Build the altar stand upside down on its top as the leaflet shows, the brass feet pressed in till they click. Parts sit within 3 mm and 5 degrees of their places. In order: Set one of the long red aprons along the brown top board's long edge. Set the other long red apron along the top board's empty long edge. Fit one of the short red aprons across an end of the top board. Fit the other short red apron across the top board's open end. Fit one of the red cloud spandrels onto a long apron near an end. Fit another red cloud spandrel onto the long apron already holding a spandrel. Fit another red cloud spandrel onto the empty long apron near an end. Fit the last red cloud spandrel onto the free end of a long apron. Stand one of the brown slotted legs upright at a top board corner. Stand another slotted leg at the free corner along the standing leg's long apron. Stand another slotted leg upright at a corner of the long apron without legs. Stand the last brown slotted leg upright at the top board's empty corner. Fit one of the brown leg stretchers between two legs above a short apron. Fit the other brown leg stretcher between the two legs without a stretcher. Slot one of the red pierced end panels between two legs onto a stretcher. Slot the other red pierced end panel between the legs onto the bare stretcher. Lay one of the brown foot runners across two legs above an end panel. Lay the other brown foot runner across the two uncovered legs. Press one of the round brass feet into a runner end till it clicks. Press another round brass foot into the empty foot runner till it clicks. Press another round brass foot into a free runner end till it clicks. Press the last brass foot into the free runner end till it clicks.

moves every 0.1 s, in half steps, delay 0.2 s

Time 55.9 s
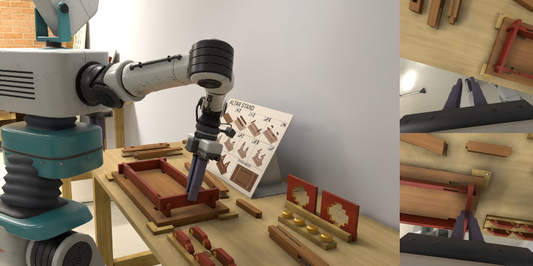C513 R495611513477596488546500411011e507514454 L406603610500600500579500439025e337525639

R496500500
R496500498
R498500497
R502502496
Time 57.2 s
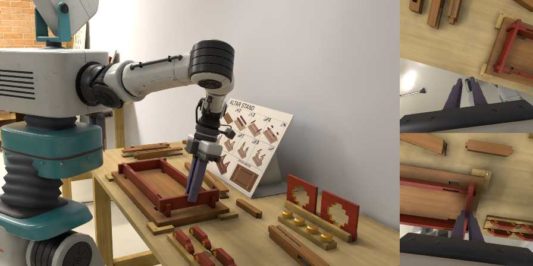C513 R495613513477597488546500411011e508515454 L406603610500600500579500439025e337525639

R500508500
R500506500
hold
hold
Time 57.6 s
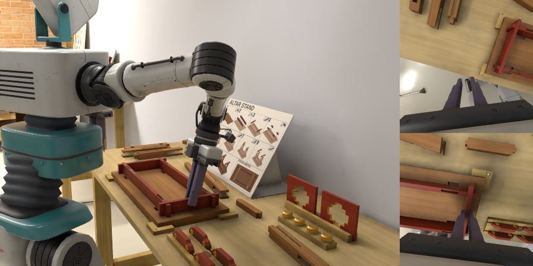C513 R495616513477597488546500411011e508516455 L406603610500600500579500439025e337525639

hold
hold
hold
R498502501
hold
hold
R498502501501500502514
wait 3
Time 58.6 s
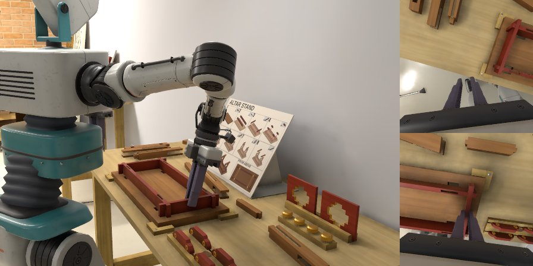C513 R495616513477597488546500411011e508515455 L406603610500600500579500439025e337525639

hold
hold
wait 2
R505476501
R512456504499502498500
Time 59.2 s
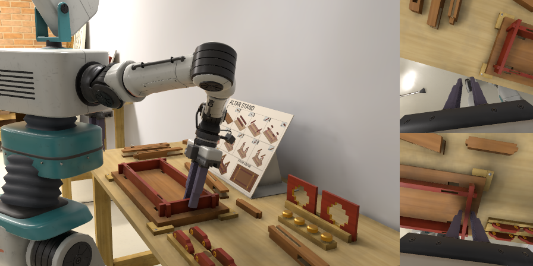C513 R494616513476596489546501411025e508516455 L406603610500600500579500439025e337525639

R510460506497512495500
R509474504498524492500e488494488
R509482504497532490500
R510486506497534490500
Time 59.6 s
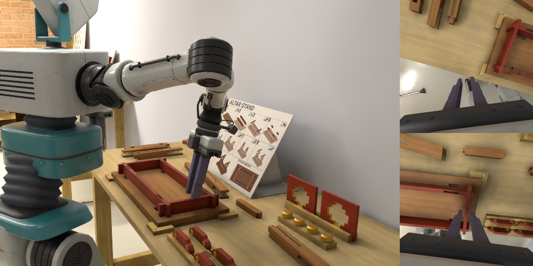C513 R497608514479597489537498407025e506513452 L406603610500600500579500439025e337525639

R512490509498534489500
R515490510498534489500
R516492507498534489500
R516494507499534491500
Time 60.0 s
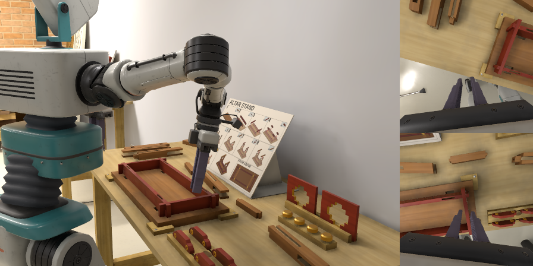C513 R499605516484598492512494401025e504512451 L406603610500600500579500439025e337525639

R515494510499534491500
R516494511499536491500
R515494510499536491500
R517496509501534490500
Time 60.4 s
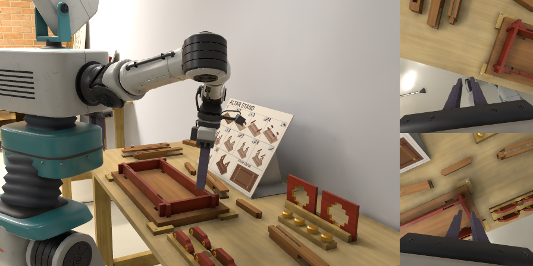C513 R503604518490599495484493401025e504511451 L406603610500600500579500439025e337525639

R515496510502534492500
R516496511502534492500
R518498510502534492500
R515498510503534493500
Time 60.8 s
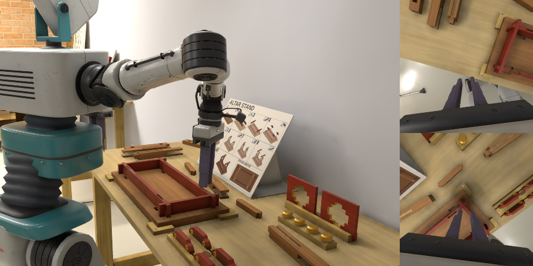C513 R506603520495600498458496409025e504510451 L406603610500600500579500439025e337525639

R513498506503528493500
R509500504501520495500
R504500502
R501500502500502500500
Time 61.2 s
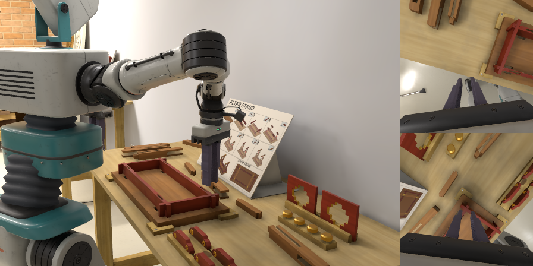C513 R509603522500600500439500420025e503510451 L406603610500600500579500439025e337525639

hold
hold
B500500496
B501500485
B503500470
